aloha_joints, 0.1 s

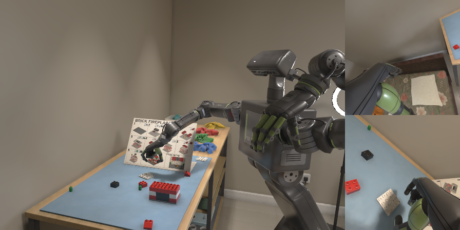R joints 65 80 -84 112 41 -61 78, 449 -429 889, 0 0 -100, 87 -49 0, 33, tips 16 14 109, 16 80 110, 7 44 74, -10 40 66, -21 39 60. L joints 59 119 -19 123 115 -80 20, 275 402 1228, 0 0 -100, -100 0 0, 96, tips 15 12 123, 21 -106 124, 4 -106 125, -13 -107 122, -28 -104 102. Torso joints 439. Base. Camera 677 973 1410, -23 -96 -18, -97 23 3
[1.032, 2.069, -0.336, 2.142, 2.011, -1.403, 0.355, 1.00, 0.015, 0.012, 0.123, 0.021, -0.106, 0.124, 0.004, -0.106, 0.125, -0.013, -0.107, 0.122, -0.028, -0.104, 0.102, 1.137, 1.404, -1.474, 1.961, 0.721, -1.068, 1.356, 0.35, 0.016, 0.014, 0.109, 0.016, 0.080, 0.110, 0.007, 0.044, 0.074, -0.010, 0.040, 0.066, -0.021, 0.039, 0.060, 0.439, 0.000, 0.000, 0.000]

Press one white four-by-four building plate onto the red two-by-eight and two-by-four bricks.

[1.033, 2.069, -0.337, 2.143, 2.010, -1.403, 0.355, 1.00, 0.015, 0.012, 0.123, 0.021, -0.106, 0.124, 0.004, -0.106, 0.125, -0.013, -0.107, 0.122, -0.028, -0.104, 0.102, 1.184, 1.305, -1.539, 1.862, 0.687, -1.153, 1.507, 0.34, 0.015, 0.014, 0.109, 0.016, 0.080, 0.110, 0.007, 0.044, 0.074, -0.010, 0.041, 0.065, -0.021, 0.039, 0.060, 0.439, 0.000, 0.000, 0.000]
